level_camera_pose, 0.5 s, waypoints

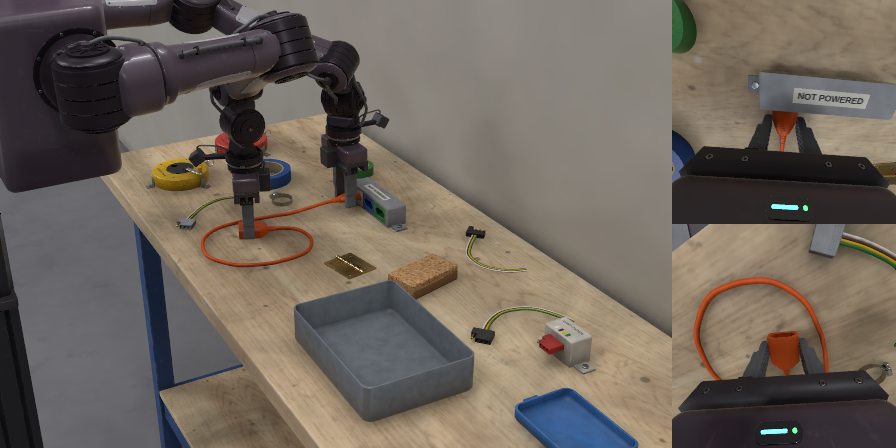R -182 838 1692, 0 100 0, -10 0 100, 41. L 1 832 1804, 1 100 0, 45 0 -89, 34. Base. Camera 1706, -1 44 90, 100 2 0
R454710673500600500490500600041 L500708701501600500545500411034 B500500500

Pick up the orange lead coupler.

R455710673500600500490500600032 L501708701500600500545500411049
